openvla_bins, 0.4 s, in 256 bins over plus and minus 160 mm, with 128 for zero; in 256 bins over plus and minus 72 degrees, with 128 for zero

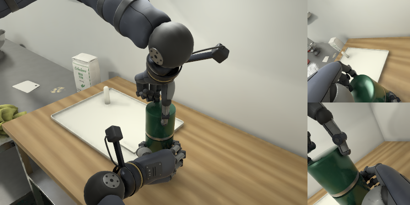R 13 115 634, -1 -15 99, 100 -3 0, 65, tips 21 9 125, 22 89 125, 5 88 125, -12 84 121, -28 84 109. L 15 18 584, -2 85 52, 23 52 -83, 46, tips 15 -5 124, 15 -88 125, 6 -43 74, -10 -40 66, -22 -39 59. Base. Camera 533, 2 -85 -52

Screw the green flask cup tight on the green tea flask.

128 128 128 128 128 128 132 128 128 128 128 128 128 128 128 128 128 128 128 128 128 128 128 128 128 128 138 134 78 128 117 126 129 139 127 128 128 125 128 128 125 128 127 126 128 128 128
